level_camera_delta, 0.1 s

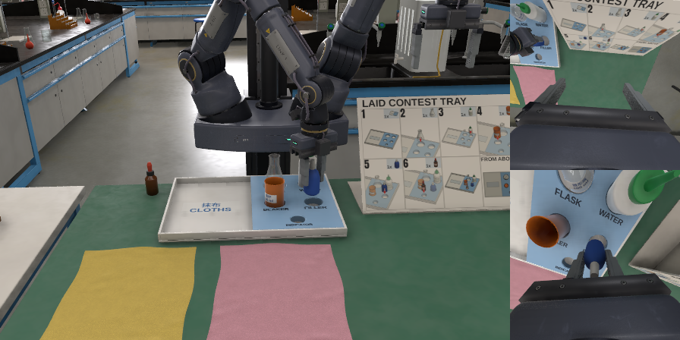R 135 510 1088, -1 100 -1, 85 1 52, 37. L 407 216 1049, 0 100 0, 100 0 2, 110. Base. Camera 1404, -1 41 91, 100 2 0

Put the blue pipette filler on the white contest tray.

R506511505500499499497 L500500500500500500500
